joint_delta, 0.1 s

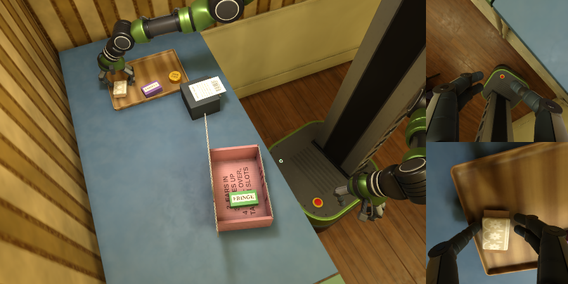R joints 30 45 34 4 -38 166, 684 -577 27, -2 -10 -99, -94 33 -1, 58, tips 0 -38 146, 12 37 147, -12 37 147. L joints 22 -14 129 37 -107 110, 360 276 101, -4 8 -100, 46 -88 -9, 46, tips 0 32 146, 12 -31 147, -12 -31 147. Torso joints 606. Base. Camera 814 317 921, -26 -45 -86, -83 55 -3

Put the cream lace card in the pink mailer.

R500504486501511498501t500499500i500500500m500500500 L500500500500500500501t500500500i500500500m500500500 B500500500
